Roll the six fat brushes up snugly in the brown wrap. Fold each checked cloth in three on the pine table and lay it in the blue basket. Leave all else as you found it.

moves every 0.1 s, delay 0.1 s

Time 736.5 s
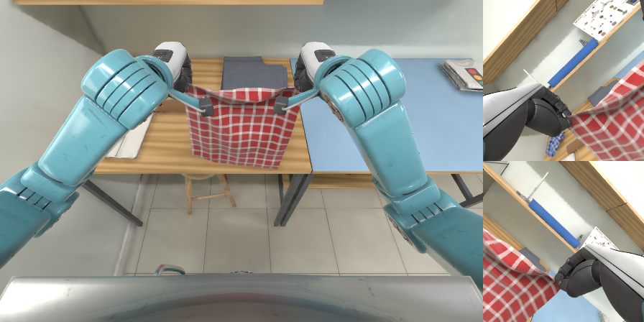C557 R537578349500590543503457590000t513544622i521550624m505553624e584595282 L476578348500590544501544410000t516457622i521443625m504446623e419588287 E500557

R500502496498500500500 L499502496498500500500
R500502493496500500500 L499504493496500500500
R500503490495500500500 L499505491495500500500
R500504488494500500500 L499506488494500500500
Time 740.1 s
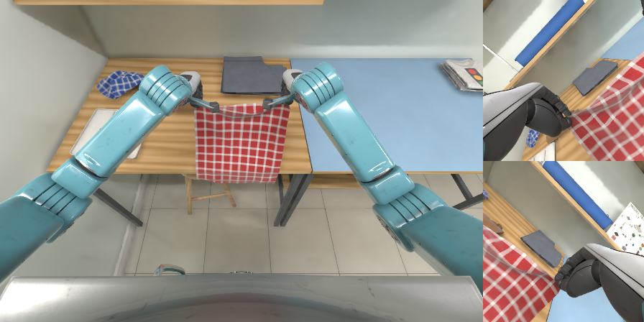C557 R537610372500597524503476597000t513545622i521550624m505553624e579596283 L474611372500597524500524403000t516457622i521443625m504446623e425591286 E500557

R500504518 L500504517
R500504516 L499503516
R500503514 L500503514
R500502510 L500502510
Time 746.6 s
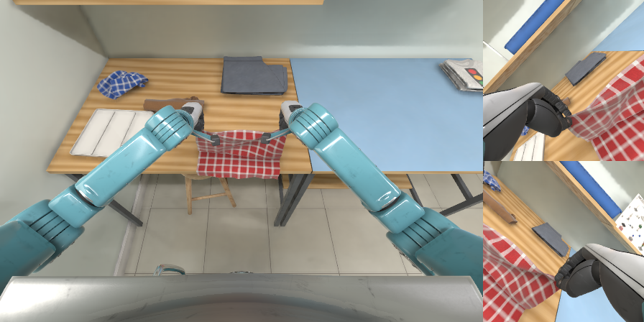C557 R537624355501598520503480598000t513545622i521550624m505553624e586602272 L474627357501598519500519402000t516457622i521443625m504446623e420598275 E500557

R500511489499500501500 L500509490499500500500
R499511489498500500500 L500510489498500500500
R500511489498500500500 L500510490
R500511489498500500500 L500511490499500500500
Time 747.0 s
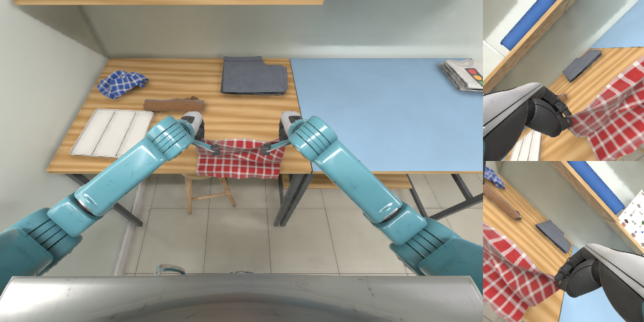C557 R537629350500598518503482598000t513545622i521550624m505553624e587604268 L474631352500598517500517402000t516457622i521443625m504446623e419600272 E500557

R500511489 L500511490499500500500
R500511488498500500500 L500510490498500500500
R500511489 L500510490
R500510490 L500509491499500500500
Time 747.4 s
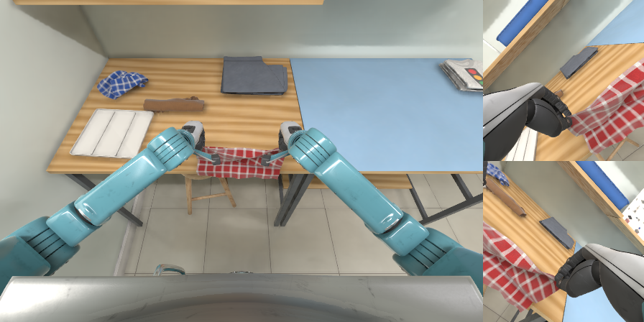C557 R536634346500599516503485599000t513545622i521550624m505553624e588605264 L474636348500599515500515401000t516457622i521443625m504446623e419602268 E500557

R500509491499500500500 L500508492499500500500
R500506493 L500506493
R500504496499500500500 L500504496499500500500
R500502498
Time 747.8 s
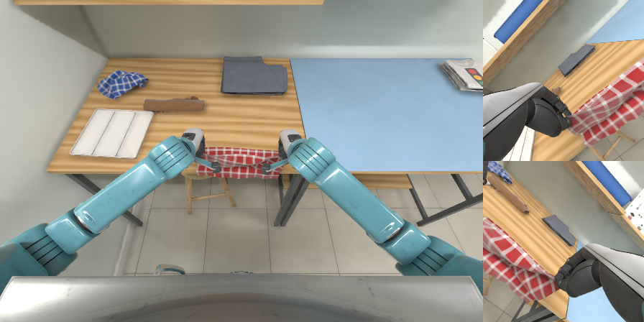C557 R537637343500599514503486599000t513545622i521550624m505553624e589606262 L474639345500599514500514401000t516457622i521443625m504446623e418602266 E500557

hold
Lm500502500
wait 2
Lt501487495
Li499512495
R500501500 L500501499
R500503500 L500502499
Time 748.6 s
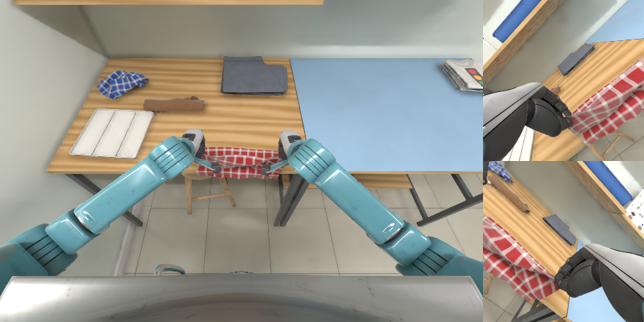C557 R537637342500599514503486599000t513545622i521550624m505553624e589606262 L474639345500599514500514401000t516456622i522443625m504446623e418602266 E500557

R500505499499501500500 L500505499499501501500
R500508499e500500501 L501508500499502501500
R501510501499502500500 L501509501499502500500
R501511503499502500500 L500510502499502500500
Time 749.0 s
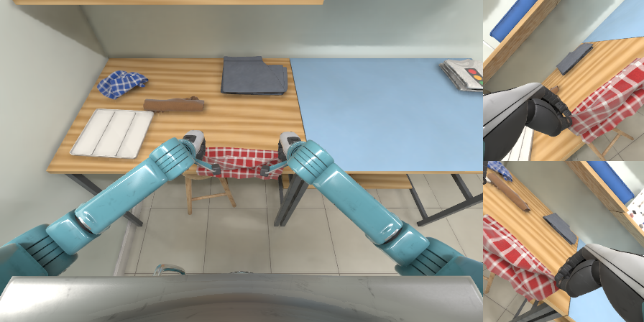C557 R537640342500599513505487599000t513545622i521550624m505553624e588606261 L474642345500599513498513401000t516456622i522443625m504446623e418603266 E500557

R500510505498501500500 L500510504
R500510507 L500510507499500500500
R500509509 L500509509499500500500
R500510509 L500508510
